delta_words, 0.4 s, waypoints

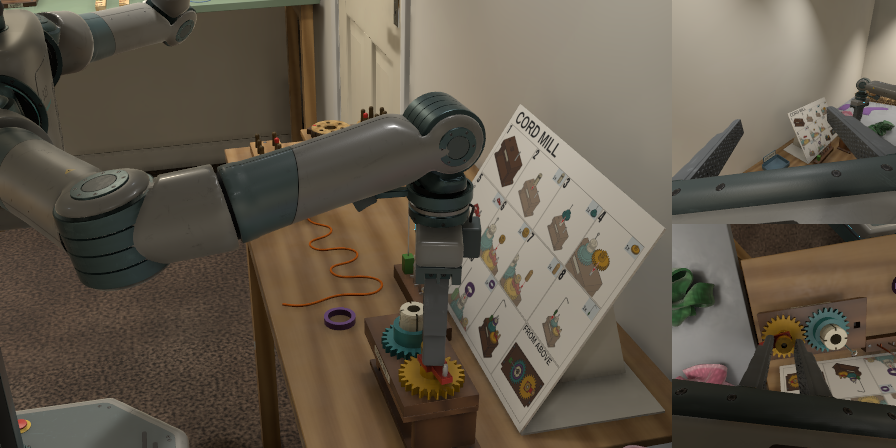R 98 591 841, -1 100 1, 8 -1 100, 32. L -143 257 1592, 81 7 -58, -57 -12 -81, 128. Base. Camera 727, -1 46 89, 100 2 0

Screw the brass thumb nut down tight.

R right 0 cw 10 close 13 L away 1 tipaway 0 B500500500
